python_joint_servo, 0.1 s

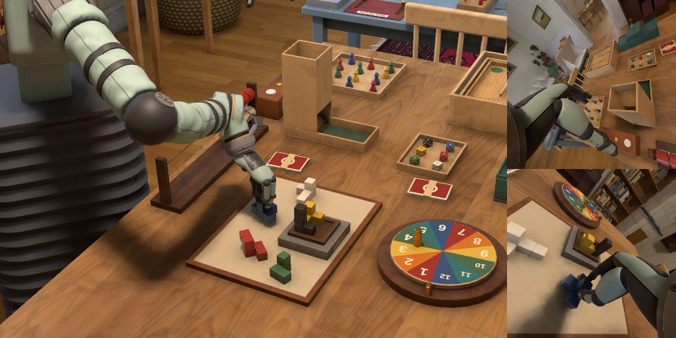R joints 26 69 -57 115 62 -111 165, 363 -400 60, 0 0 -100, 34 -94 0, 7, tips 13 23 104, 14 50 105, 5 37 56. L joints 64 10 -31 98 77 -148 111, 514 -3 336, 0 0 -100, -100 0 0, 81, tips 13 10 103, 18 -89 104, 3 -89 105. Torso joints 289. Base. Camera -13 -1770 1038, 21 82 -53, 96 -28 -5
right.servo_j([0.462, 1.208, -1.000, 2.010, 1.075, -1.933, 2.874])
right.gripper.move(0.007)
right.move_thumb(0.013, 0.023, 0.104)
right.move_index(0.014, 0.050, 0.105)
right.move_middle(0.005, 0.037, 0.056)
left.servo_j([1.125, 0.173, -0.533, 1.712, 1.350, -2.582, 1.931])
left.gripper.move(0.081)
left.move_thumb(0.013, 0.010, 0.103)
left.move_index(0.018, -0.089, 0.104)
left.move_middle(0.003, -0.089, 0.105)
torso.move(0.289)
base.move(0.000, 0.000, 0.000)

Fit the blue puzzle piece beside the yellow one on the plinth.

right.servo_j([0.458, 1.273, -0.971, 2.086, 1.088, -1.918, 2.855])
right.gripper.move(0.000)
right.move_thumb(0.015, 0.039, 0.100)
right.move_index(0.016, 0.035, 0.100)
right.move_middle(0.005, 0.037, 0.055)
left.servo_j([1.125, 0.173, -0.533, 1.713, 1.351, -2.583, 1.932])
